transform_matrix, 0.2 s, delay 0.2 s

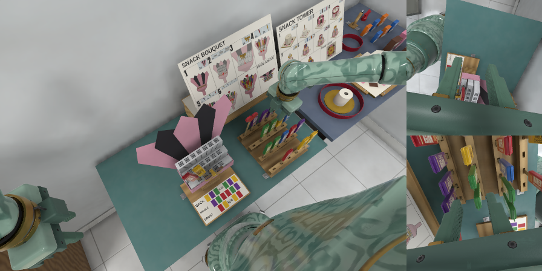R 398 -333 198, -1 0 -100, -100 1 1, 34. L 365 320 473, 0 -1 -100, 100 -1 0, 34. Base. Camera 190 105 905, 38 -21 -90, -58 -82 -5
right matrix: -0.011 -1.000 -0.006 0.398 -1.000 0.011 -0.004 -0.333 0.004 0.006 -1.000 0.198; gripper: 0.034
left matrix: 0.014 1.000 0.001 0.365 1.000 -0.014 -0.006 0.320 -0.006 0.001 -1.000 0.473; gripper: 0.034
base: 0.000 0.000 0.000

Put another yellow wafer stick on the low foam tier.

right matrix: -0.011 -1.000 0.000 0.400 -1.000 0.011 0.001 -0.383 -0.001 0.000 -1.000 0.168
left matrix: 0.014 1.000 0.001 0.365 1.000 -0.014 -0.005 0.320 -0.005 0.001 -1.000 0.473
